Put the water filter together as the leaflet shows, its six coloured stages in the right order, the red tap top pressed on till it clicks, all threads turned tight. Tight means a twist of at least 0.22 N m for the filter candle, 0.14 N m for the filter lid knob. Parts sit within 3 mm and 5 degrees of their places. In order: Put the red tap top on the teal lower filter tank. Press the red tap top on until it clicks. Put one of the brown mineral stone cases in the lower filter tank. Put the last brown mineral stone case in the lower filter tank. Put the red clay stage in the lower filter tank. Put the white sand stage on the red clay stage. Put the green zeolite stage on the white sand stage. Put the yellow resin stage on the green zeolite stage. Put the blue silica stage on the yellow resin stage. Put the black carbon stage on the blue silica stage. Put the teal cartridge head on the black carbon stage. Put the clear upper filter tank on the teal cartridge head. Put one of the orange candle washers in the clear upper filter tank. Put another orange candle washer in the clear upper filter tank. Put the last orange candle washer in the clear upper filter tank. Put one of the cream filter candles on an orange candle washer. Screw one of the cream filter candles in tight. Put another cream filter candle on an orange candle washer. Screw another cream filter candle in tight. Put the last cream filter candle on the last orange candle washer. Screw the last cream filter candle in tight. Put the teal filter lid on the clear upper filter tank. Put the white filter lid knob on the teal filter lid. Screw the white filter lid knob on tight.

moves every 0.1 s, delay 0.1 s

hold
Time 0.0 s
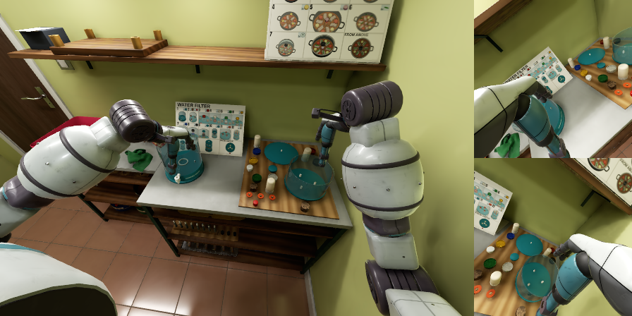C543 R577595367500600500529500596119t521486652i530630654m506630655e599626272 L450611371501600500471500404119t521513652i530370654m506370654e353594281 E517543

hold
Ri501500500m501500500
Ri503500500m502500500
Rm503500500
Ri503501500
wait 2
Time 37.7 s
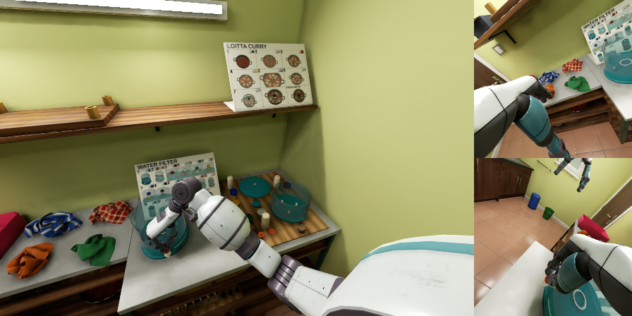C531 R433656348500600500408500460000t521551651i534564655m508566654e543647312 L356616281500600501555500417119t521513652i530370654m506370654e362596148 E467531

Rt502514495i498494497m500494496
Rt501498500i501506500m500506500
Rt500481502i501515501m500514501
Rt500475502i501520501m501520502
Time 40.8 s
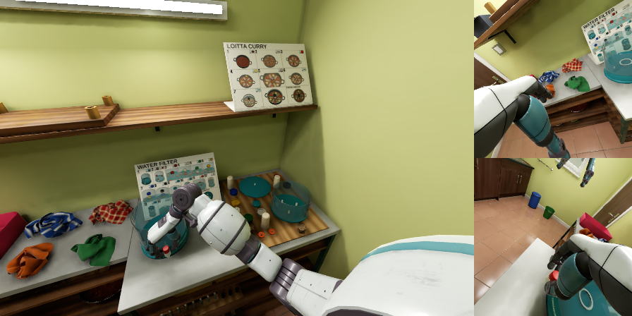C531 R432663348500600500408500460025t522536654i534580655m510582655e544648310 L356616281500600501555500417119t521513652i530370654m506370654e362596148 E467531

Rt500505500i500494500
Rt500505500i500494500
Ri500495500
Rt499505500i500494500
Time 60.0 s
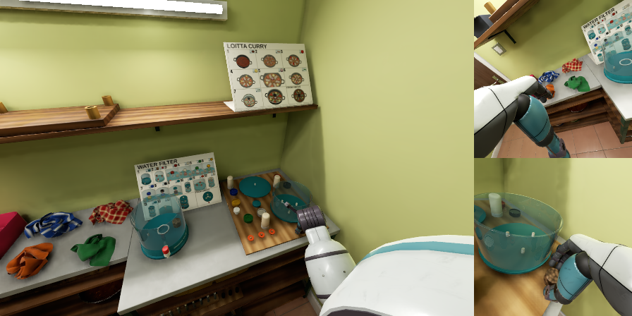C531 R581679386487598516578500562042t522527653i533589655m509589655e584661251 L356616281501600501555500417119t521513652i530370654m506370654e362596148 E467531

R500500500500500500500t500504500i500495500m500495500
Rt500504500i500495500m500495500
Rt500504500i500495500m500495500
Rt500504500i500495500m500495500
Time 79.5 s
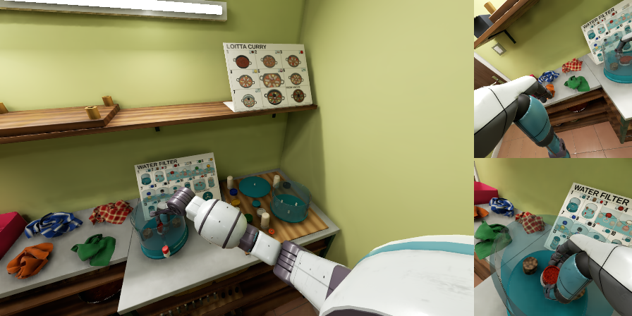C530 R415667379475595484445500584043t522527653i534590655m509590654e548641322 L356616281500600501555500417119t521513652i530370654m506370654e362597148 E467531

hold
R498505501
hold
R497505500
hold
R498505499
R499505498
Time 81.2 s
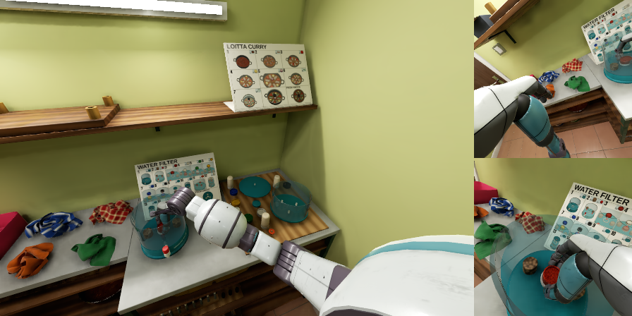C530 R415667379475596484445500584043t522527653i534590655m509590654e548641322 L356616281500600501555500417119t521513652i530370654m506370654e362596148 E467531

R498505501
hold
R499505500
R500505500
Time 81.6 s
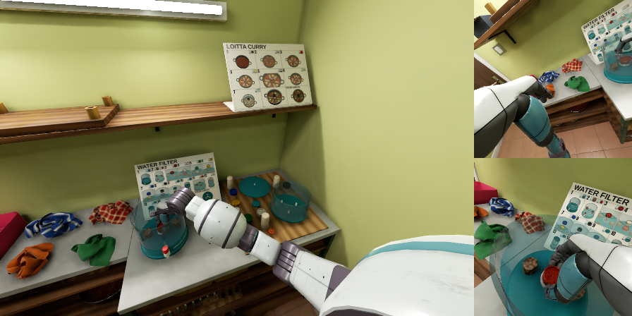C530 R415667379475595484446500584043t521527653i534590655m509590654e547641322 L356616281500600501555500417119t521513652i530370654m506370654e362596148 E467531

hold
hold
hold
R500505501
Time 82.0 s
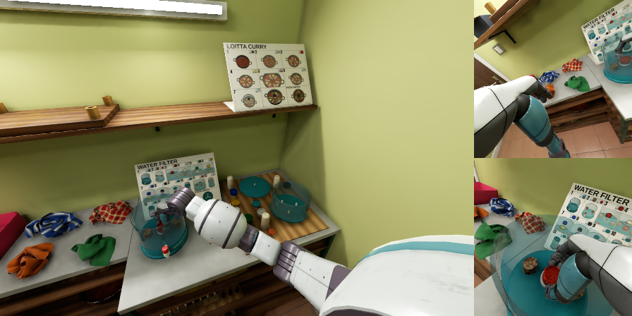C530 R415667379475595484445500584043t521527653i534590655m509591655e548641322 L356616281500600501555500417119t521513652i530370654m506370654e362596148 E467531

R499505503
R498505502
R497505501t501510498
R497505500
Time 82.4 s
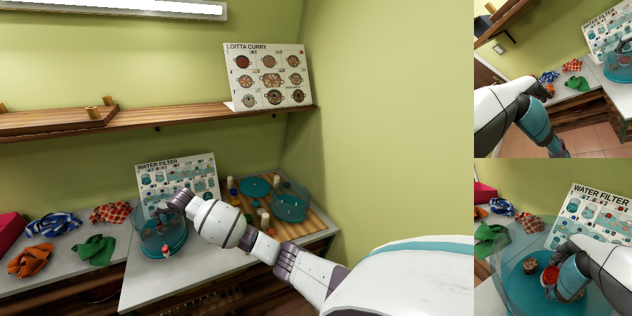C530 R415667380475595484446499584043t521527653i534590655m509591655e547641322 L356616281500600501555500417119t521513652i530370654m506370654e362597148 E467531

R498505498
R498505497
R499505497
R501505497
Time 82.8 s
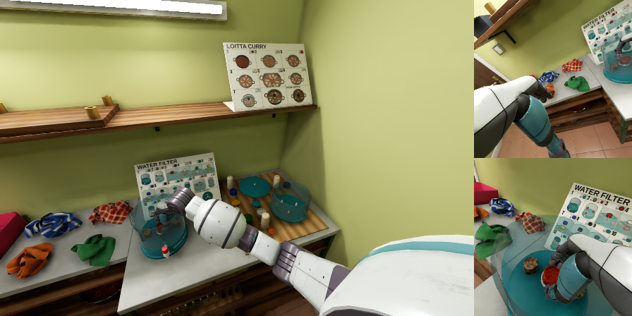C531 R415667379475595483445500584043t521527653i534590655m509591654e547641322 L356616281500600501555500417119t521513652i530370654m506370654e362596148 E467531

R502505497501500501500e506501499
R503505499
R503505500
R503505501
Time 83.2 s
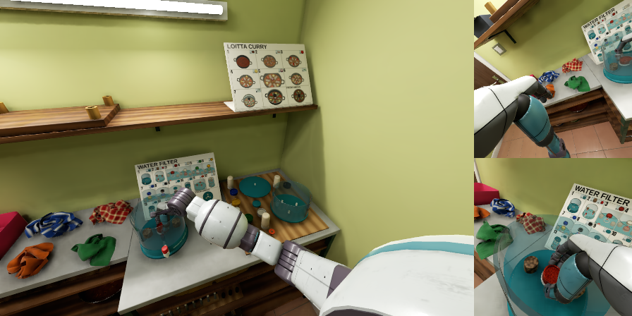C530 R415667379474595484445499583043t523529653i534592655m509592655e549641322 L356616281501600501555500417119t521513652i530370654m506370654e362596148 E467531

R502505502
R501505503
R501505503t497508499i499491499
R500505503
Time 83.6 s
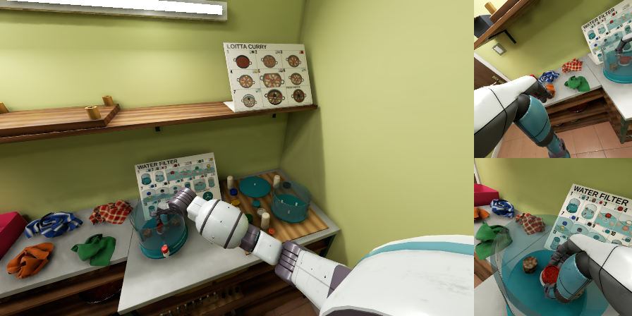C530 R415667379473595484445499583043t524528653i534591655m509591655e549641323 L356616281500600501555500417119t521513652i530370654m506370654e362596148 E467531

R498505502
R498505500
R498505499
R500505498
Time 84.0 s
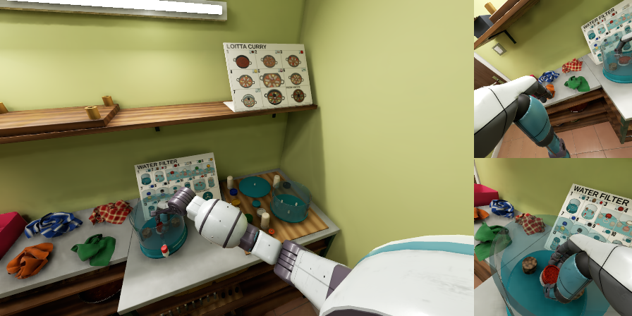C530 R415667380474595484445499584042t522528653i535591655m509591655e548641323 L356616281500600501555500417119t521513652i530370654m506370654e362596148 E467531

R502505498
hold
hold
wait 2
R502496499
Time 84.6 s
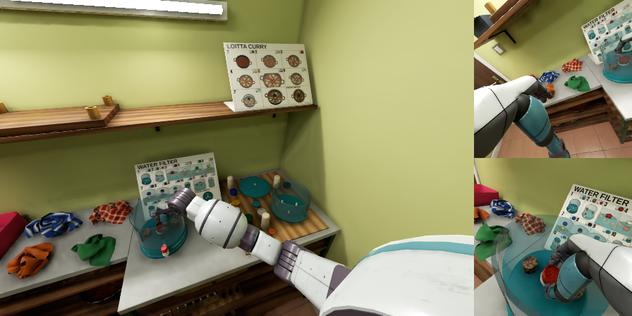C530 R415667379473595484445498584042t522528653i535591655m509591655e549641322 L356616281500600501555500417119t521513652i530370654m506370654e362596148 E467531

R502485498
R501474499
R500469500
R500475499
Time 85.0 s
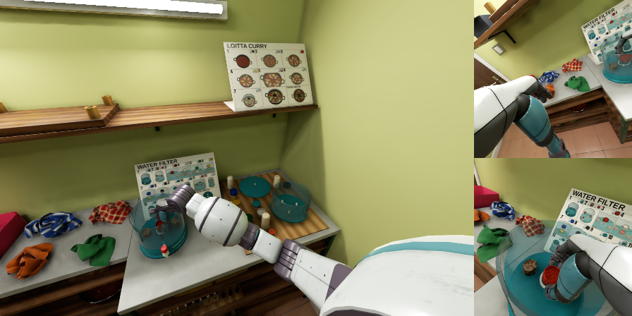C531 R415659379474595484445498584042t520527653i534590655m509591654e548639324 L356616281500600501555500417119t521513652i530370654m506370654e362596148 E467531

R500484499
R500492500
R500497501
hold
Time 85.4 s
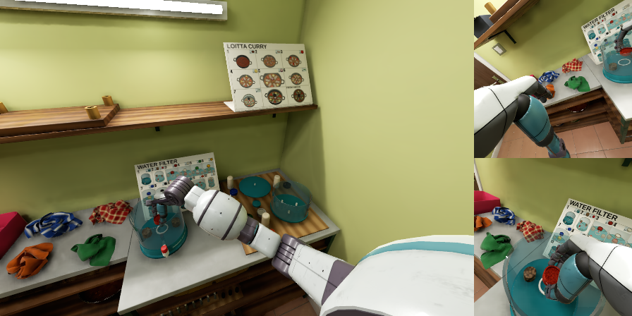C531 R415653379474595484445499584042t520527653i534590655m509591654e547638326 L356616281500600501555500417119t521513652i530370654m506370654e362596148 E467531

hold
hold
Rt502510498
hold
hold
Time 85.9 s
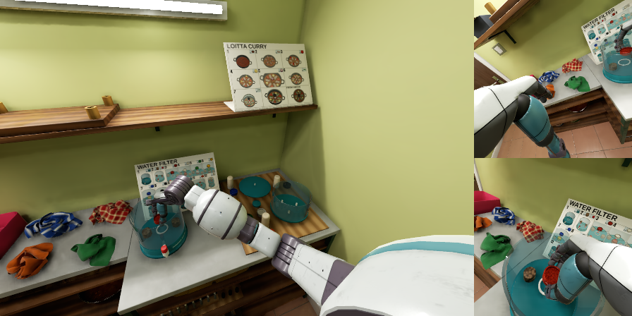C531 R415653379474595484445499584042t520527653i534590655m509591654e547637326 L356616281500600501555500417119t521513652i530370654m506370654e362596148 E467531

hold
R499511501
R497521502
R497527501
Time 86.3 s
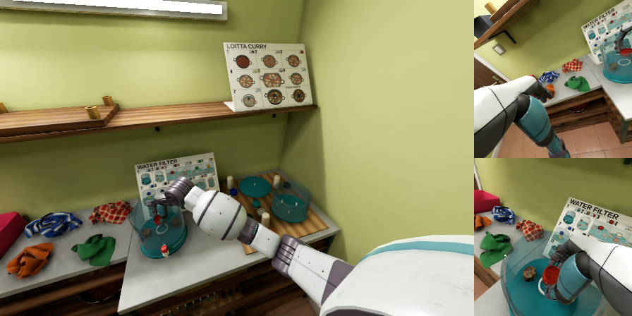C531 R415657379474595484445499583042t520527653i534590655m509591654e547638325 L356616281500600501555500417119t521513652i530370654m506370654e362596148 E467531

R498525501
R499521500
R500515500
R501510500e502500500
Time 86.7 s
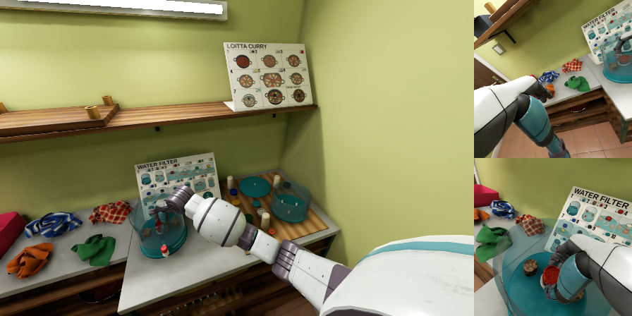C531 R414666379474595484445499583042t520527653i534590655m509591654e547641322 L356616281500600501555500417119t521513652i530370654m506370654e362596148 E467531

R500507500
R500505500
R500505499499500500500
hold
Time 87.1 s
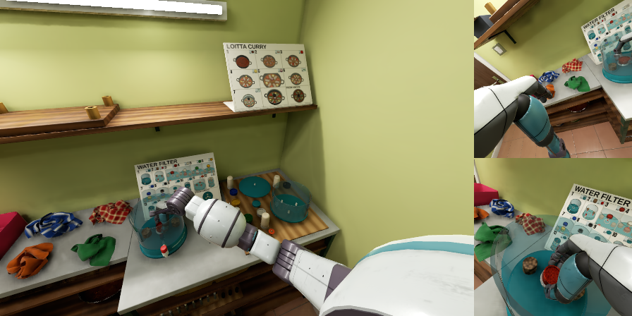C530 R414667380474595484445499584042t521528653i535590655m509591655e547640323 L355616281500600501555500417119t521513652i530370654m506370654e362597148 E467531

hold
hold
hold
hold
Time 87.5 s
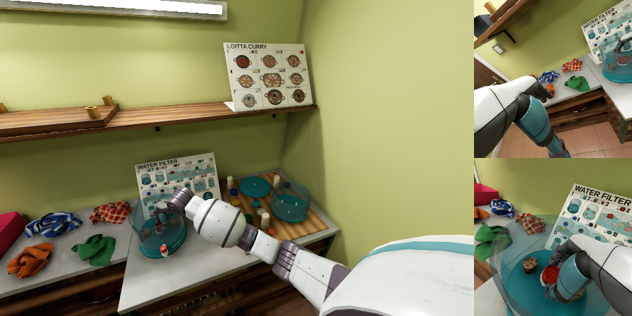C530 R414667380474595484445499584042t521528653i535591655m509591655e547640323 L356616281501600501555500417119t521513652i530370654m506370654e362597148 E467531

hold
hold
hold
hold
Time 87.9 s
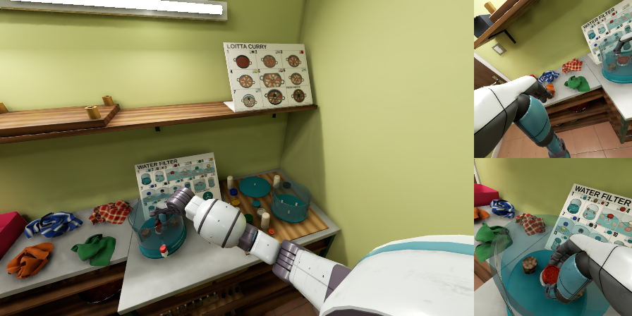C530 R414667380474595484445499583042t522529653i535591655m509592655e547640323 L356616281501600501555500417119t521513652i530370654m506370654e362597148 E467531

hold
R501504501
R501504502t499508498i498492498m500494498
hold
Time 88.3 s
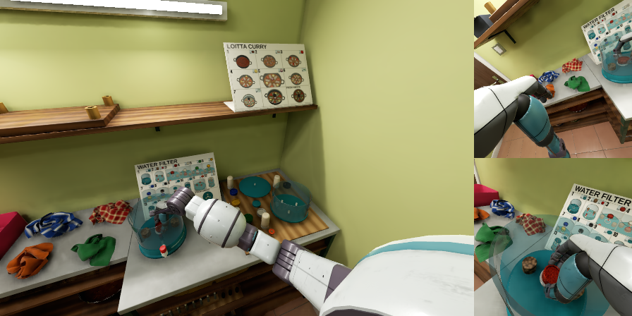C530 R414667380474595484445499583042t522528653i535591655m509591655e547640323 L356616281501600501555500417119t521513652i530370654m506370654e362596148 E467531

R500504500
hold
R500504498
hold
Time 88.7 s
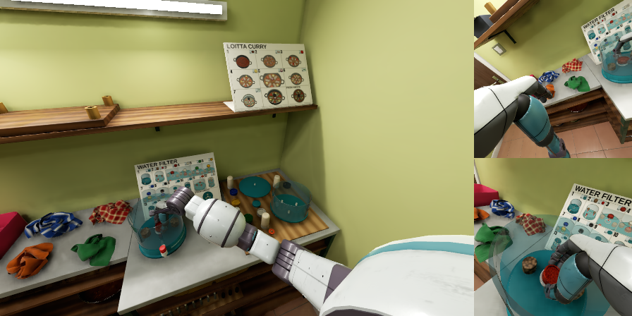C530 R413667380474595484445499583042t521528653i535591655m509591654e547640323 L356616281500600501555500417119t521513652i530370654m506370654e362596148 E467531

R502504498
R503504498
R503504498
R503504499t498507499
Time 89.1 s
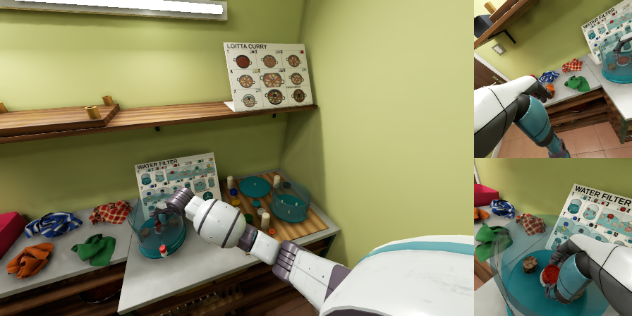C531 R414667379473595484445499584042t521529652i535592655m509592654e548641322 L356616281501600501555500417119t521513652i530370654m506370654e362596148 E467531

R504504500
hold
R503504501
R503504502
R502504502
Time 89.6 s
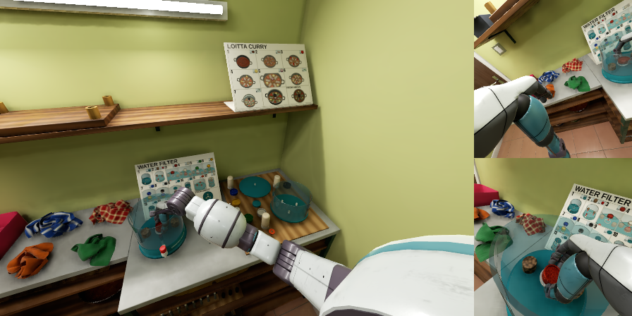C530 R414667380474595484445499584043t521529653i535592655m509592654e548641323 L356616281501600501555500417119t521513652i530370654m506370654e362596148 E467531

R502504503
R501504502
R500504502
R500504501
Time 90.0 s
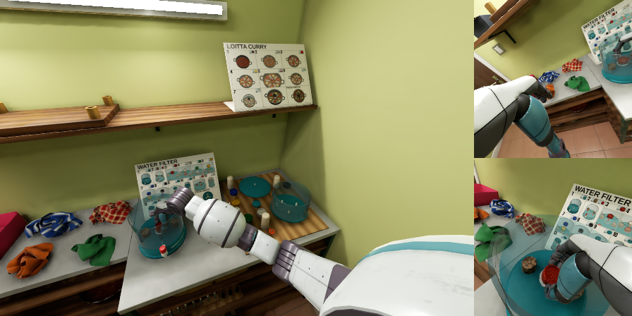C530 R413667380474595484445499584043t521528653i535591654m509591654e547640323 L356616281500600501555500417119t521513652i530370654m506370654e362596148 E467531

R501504500
R502504499
hold
R502504500
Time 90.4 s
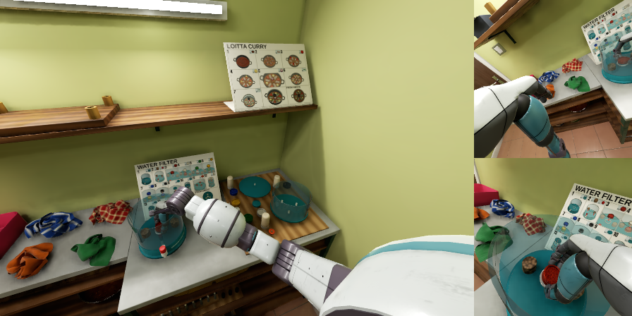C530 R414667379474595483445499583042t521528653i535591654m509591654e547640323 L356616281500600501555500417119t521513652i530370654m506370654e362596148 E467531

hold
R502504500
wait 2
R502502499
R502501499
hold
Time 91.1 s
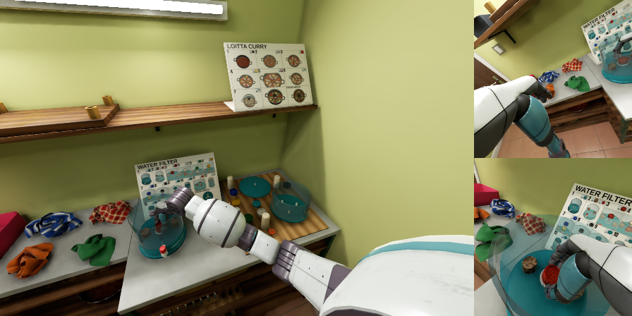C531 R414667379474595483445500583042t520528653i534591654m509591654e547640322 L356616281501600501555500417119t521513652i530370654m506370654e362596148 E467531

hold
hold
hold
hold
Rt499504499i499496499m500497499
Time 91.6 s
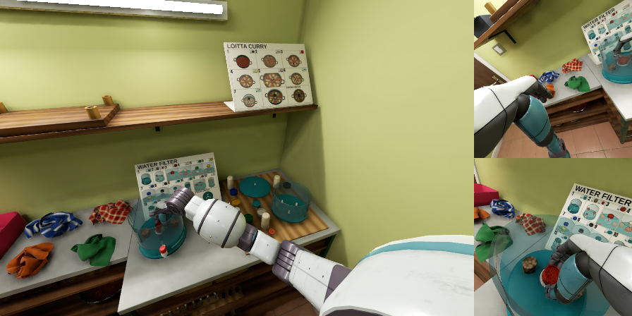C531 R414667379474595484445499584042t520528653i534591654m509591654e547640322 L356616281500600501555500417119t521513652i530370654m506370654e362596148 E467531

Rt500501500i500499500m500500501
Rt500499500i500501500m500501500
hold
Rt500499500i499500500m500501499
